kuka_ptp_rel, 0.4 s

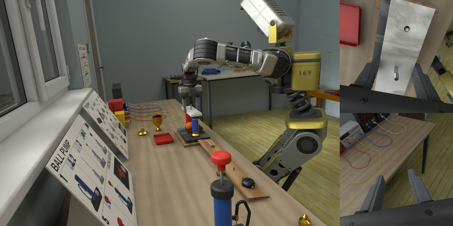R joints 18 57 15 138 -132 93 35, 436 -351 315, 84 -8 -53, -9 -100 0, 40. L joints 111 42 -118 106 -79 74 7, 434 186 151, 0 1 -100, -78 -63 -1, 53. Torso joints 339. Base. Camera -45 1327 463, 45 -86 -25, -89 -45 -8

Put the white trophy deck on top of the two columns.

R: PTP_REL {A1 -0.01, A2 0.01, A3 0.07, A4 0.08, A5 0.03, A6 0.06, A7 0.03}
L: PTP_REL {A1 0.54, A2 0.47, A3 0.63, A4 -0.31, A5 0.74, A6 1.03, A7 -2.94}
L: GRIP(43.4)
